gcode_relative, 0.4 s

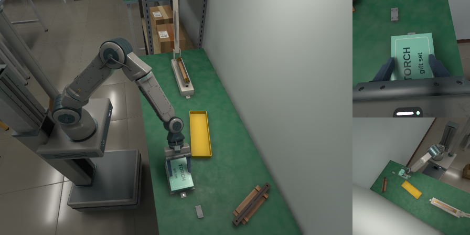R 558 -256 57, 10 -63 -77, -99 -16 0, 74. Base. Camera 520 -583 888, 4 61 -79, 100 -6 0

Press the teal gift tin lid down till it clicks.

G91 G1 X-0.3 Y-0.1 Z3.1 A0.0 B0.0 C0.0 S74.0
